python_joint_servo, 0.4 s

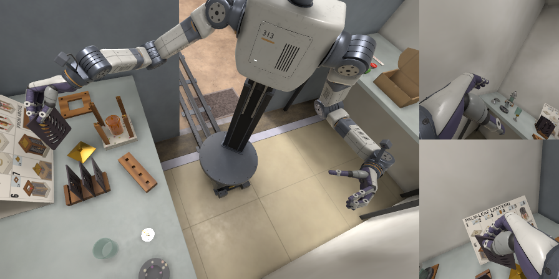R joints 16 45 10 103 11 -66 97, 617 -551 329, 81 10 -58, 18 -98 8, 0, tips 16 39 125, 21 54 125, 4 53 126, -13 52 122, -28 53 109. L joints -23 14 44 113 116 -62 -13, 384 360 257, 43 -88 -19, -85 -34 -40, 96, tips 15 12 123, 21 -106 124, 4 -106 125, -13 -107 122, -28 -104 102. Torso joints 788. Base. Camera 783 -21 855, -52 -10 -85, -38 92 12
right.servo_j([0.271, 0.791, 0.174, 1.794, 0.192, -1.152, 1.698])
right.gripper.move(0.000)
right.move_thumb(0.016, 0.039, 0.125)
right.move_index(0.021, 0.054, 0.125)
right.move_middle(0.004, 0.053, 0.126)
right.move_ring(-0.013, 0.052, 0.122)
right.move_little(-0.028, 0.053, 0.109)
left.servo_j([-0.409, 0.252, 0.771, 1.969, 2.017, -1.090, -0.231])
left.gripper.move(0.096)
left.move_thumb(0.015, 0.012, 0.123)
left.move_index(0.021, -0.106, 0.124)
left.move_middle(0.004, -0.106, 0.125)
left.move_ring(-0.013, -0.107, 0.122)
left.move_little(-0.028, -0.104, 0.102)
torso.move(0.788)
base.move(0.000, 0.000, 0.000)

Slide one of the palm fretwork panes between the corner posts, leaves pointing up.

right.servo_j([0.250, 0.708, 0.160, 1.983, -0.123, -1.491, 1.880])
right.gripper.move(0.001)
right.move_thumb(0.015, 0.051, 0.120)
right.move_index(0.021, 0.047, 0.122)
right.move_middle(0.004, 0.048, 0.123)
right.move_ring(-0.012, 0.051, 0.121)
right.move_little(-0.028, 0.052, 0.109)
left.servo_j([-0.408, 0.250, 0.770, 1.966, 2.017, -1.091, -0.235])
torso.move(0.789)
